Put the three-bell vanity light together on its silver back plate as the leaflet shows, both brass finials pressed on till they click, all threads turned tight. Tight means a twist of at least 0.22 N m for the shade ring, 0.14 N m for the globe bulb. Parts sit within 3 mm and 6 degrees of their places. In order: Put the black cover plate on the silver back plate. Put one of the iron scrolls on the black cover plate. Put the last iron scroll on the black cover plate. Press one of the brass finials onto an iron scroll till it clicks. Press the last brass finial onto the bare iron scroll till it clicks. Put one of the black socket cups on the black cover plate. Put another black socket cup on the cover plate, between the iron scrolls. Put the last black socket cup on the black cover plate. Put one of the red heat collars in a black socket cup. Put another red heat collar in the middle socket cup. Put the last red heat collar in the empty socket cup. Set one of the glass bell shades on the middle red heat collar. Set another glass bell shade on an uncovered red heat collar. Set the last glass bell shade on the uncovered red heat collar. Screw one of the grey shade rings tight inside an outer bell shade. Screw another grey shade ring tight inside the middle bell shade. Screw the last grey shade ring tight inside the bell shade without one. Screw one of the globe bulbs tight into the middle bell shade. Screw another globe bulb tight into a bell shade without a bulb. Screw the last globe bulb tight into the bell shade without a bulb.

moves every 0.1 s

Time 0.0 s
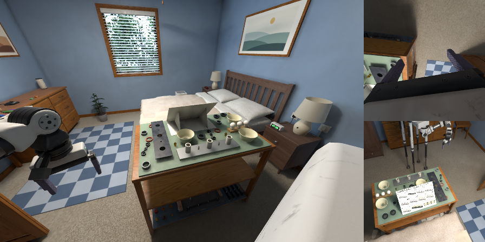C530 R414597306500600500419500441110e409553218 E464530

hold
R500497500
R500491500e500491500
R500482500e500482500
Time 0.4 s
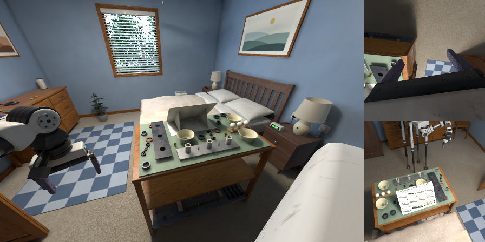C530 R414596306500600500419500441110e409554218 E464530

R500475500e500476500
R500473500e500476500
R500474500e500476500
R500480500e500477500
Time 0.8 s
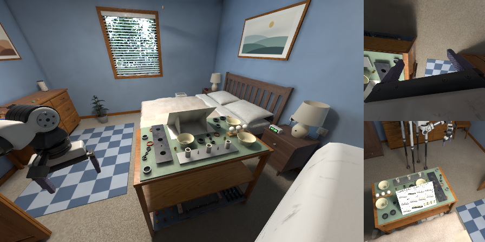C530 R414595306500600500420500441110e409554218 E464530

R500488500e499483499
hold
hold
hold
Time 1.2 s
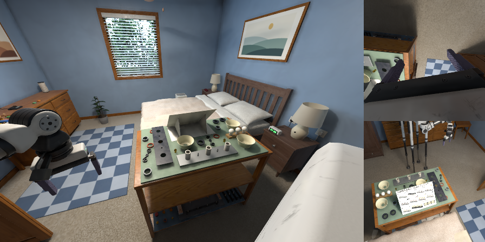C530 R414598306500600500420500441110e409553218 E464530

hold
hold
E508503
E532513
E565527
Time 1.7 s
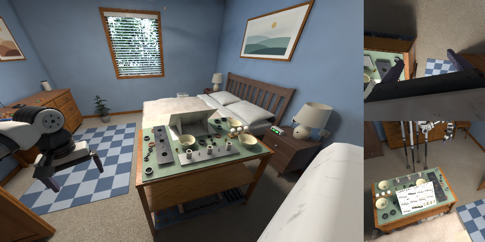C531 R416597309500600500418500443110e409553221 E466531

E596540
E613547
E609546
E586536
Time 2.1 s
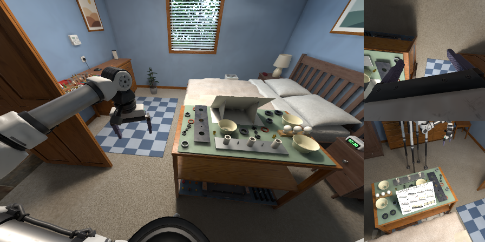C541 R458593337500600500402500481110e416548260 E490541

hold
hold
hold
hold
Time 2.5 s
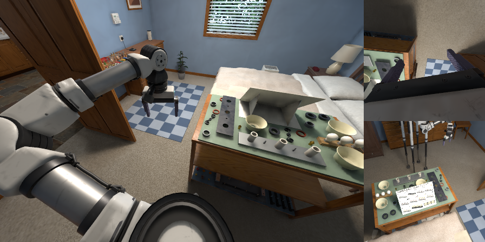C545 R478591344500600500400500499110e423547275 E500545

hold
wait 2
B501499498
B507493488
B517484473
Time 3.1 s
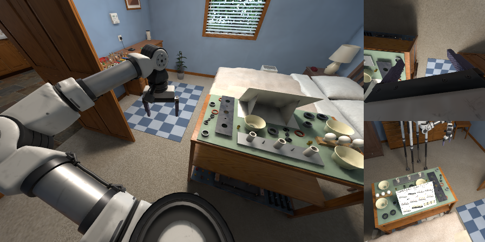C545 R479590344500600500400500499110e422547274 E500545

B526474457
B533467445
B538461436
B540459433
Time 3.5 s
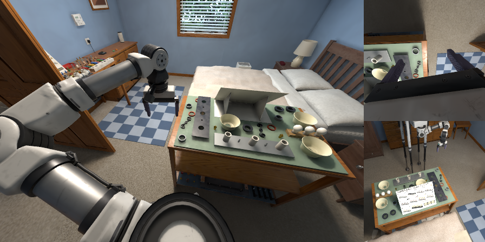C545 R479591344500600500400500499110e419547271 E500545

B539460434
B535464441
B529471451
B520480465
